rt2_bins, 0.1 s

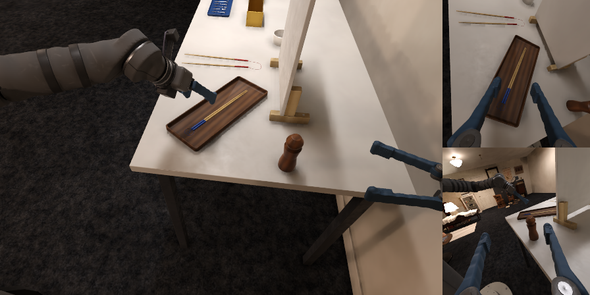R 520 -135 167, 5 99 -15, 99 -7 -10, 124. L 630 321 126, 61 -20 -76, -11 -98 17, 70. Camera 121 40 595, 59 24 -77, 40 -92 1

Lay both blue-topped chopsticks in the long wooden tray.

0 128 128 128 128 128 128 0 128 128 129 127 128 128 110
